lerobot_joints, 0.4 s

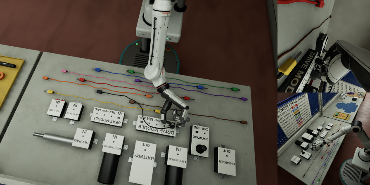R joints -7 33 111 -35 -53 -35, 778 198 931, 92 3 -39, -3 100 0, 9, tips 23 45 154, 25 89 157, 9 61 99, -14 58 87, -31 56 78. Torso joints 505. Base. Camera 968 47 1790, -37 -6 -93, -18 98 1
{"j1.pos": -6.6, "j2.pos": 33.5, "j3.pos": 111.4, "j4.pos": -35.0, "j5.pos": -52.8, "j6.pos": -35.0, "grip.pos": 7, "thumb_x.pos": 22.7, "thumb_y.pos": 44.7, "thumb_z.pos": 154.2, "index_x.pos": 24.6, "index_y.pos": 89.4, "index_z.pos": 157.2, "middle_x.pos": 9.1, "middle_y.pos": 60.7, "middle_z.pos": 99.0, "ring_x.pos": -14.2, "ring_y.pos": 58.1, "ring_z.pos": 86.9, "little_x.pos": -30.7, "little_y.pos": 55.8, "little_z.pos": 77.9, "t1.pos": 504.8, "forward.pos": 0.0, "left.pos": 0.0, "turn_left.pos": 0.0}

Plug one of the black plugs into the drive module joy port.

{"j1.pos": -6.6, "j2.pos": 33.5, "j3.pos": 111.5, "j4.pos": -34.9, "j5.pos": -52.9, "j6.pos": -35.0, "grip.pos": 4, "thumb_x.pos": 23.9, "thumb_y.pos": 49.8, "thumb_z.pos": 154.5, "index_x.pos": 24.7, "index_y.pos": 84.3, "index_z.pos": 156.5, "middle_x.pos": 9.1, "middle_y.pos": 62.0, "middle_z.pos": 105.5, "ring_x.pos": -14.2, "ring_y.pos": 56.9, "ring_z.pos": 94.1, "little_x.pos": -30.4, "little_y.pos": 55.6, "little_z.pos": 84.7, "t1.pos": 504.8, "forward.pos": 0.0, "left.pos": 0.2, "turn_left.pos": 0.0}
